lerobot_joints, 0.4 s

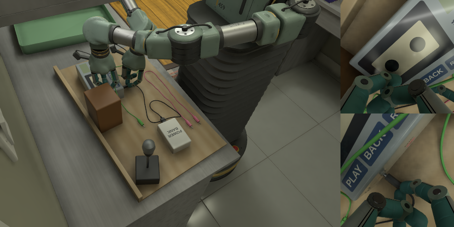R joints 90 25 -117 115 -146 78 72, 480 -87 815, 33 4 -94, -93 -13 -33, 18, tips 0 29 103, 7 9 144, -7 9 145. L joints 84 -9 -97 49 -121 97 -75, 569 -88 853, 1 0 -100, -24 -97 0, 22, tips 0 -28 101, -5 -5 139, -5 -22 139. Torso joints 351. Base. Camera 786 586 1578, -39 -48 -79, -84 53 10
{"right_j1.pos": 89.9, "right_j2.pos": 25.0, "right_j3.pos": -117.3, "right_j4.pos": 115.3, "right_j5.pos": -146.0, "right_j6.pos": 77.6, "right_j7.pos": 71.9, "right_grip.pos": 13, "right_thumb_x.pos": 0.0, "right_thumb_y.pos": 28.7, "right_thumb_z.pos": 102.6, "right_index_x.pos": 6.6, "right_index_y.pos": 9.5, "right_index_z.pos": 144.4, "right_middle_x.pos": -6.9, "right_middle_y.pos": 9.0, "right_middle_z.pos": 144.9, "left_j1.pos": 83.8, "left_j2.pos": -8.9, "left_j3.pos": -97.1, "left_j4.pos": 48.9, "left_j5.pos": -120.7, "left_j6.pos": 97.2, "left_j7.pos": -75.1, "left_grip.pos": 16, "left_thumb_x.pos": 0.0, "left_thumb_y.pos": -28.2, "left_thumb_z.pos": 101.4, "left_index_x.pos": -5.3, "left_index_y.pos": -4.7, "left_index_z.pos": 139.1, "left_middle_x.pos": -4.5, "left_middle_y.pos": -21.9, "left_middle_z.pos": 138.6, "t1.pos": 351.1, "forward.pos": 0.0, "left.pos": 0.0, "turn_left.pos": 0.0}

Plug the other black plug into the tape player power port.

{"right_j1.pos": 90.2, "right_j2.pos": 24.7, "right_j3.pos": -116.6, "right_j4.pos": 112.8, "right_j5.pos": -144.8, "right_j6.pos": 76.5, "right_j7.pos": 70.2, "right_grip.pos": 3, "right_thumb_x.pos": 0.0, "right_thumb_y.pos": 28.6, "right_thumb_z.pos": 101.7, "right_index_x.pos": -4.8, "right_index_y.pos": -0.7, "right_index_z.pos": 136.0, "right_middle_x.pos": 5.9, "right_middle_y.pos": -0.1, "right_middle_z.pos": 136.3, "left_j1.pos": 82.6, "left_j2.pos": -8.5, "left_j3.pos": -95.4, "left_j4.pos": 50.0, "left_j5.pos": -123.0, "left_j6.pos": 98.4, "left_j7.pos": -74.8, "left_grip.pos": 17, "left_thumb_x.pos": 0.0, "left_thumb_y.pos": -28.0, "left_thumb_z.pos": 101.3, "left_index_x.pos": -5.8, "left_index_y.pos": -5.9, "left_index_z.pos": 140.0, "left_middle_x.pos": -7.2, "left_middle_y.pos": -21.6, "left_middle_z.pos": 140.3, "t1.pos": 350.1, "forward.pos": 0.2, "left.pos": 0.2, "turn_left.pos": 0.0}
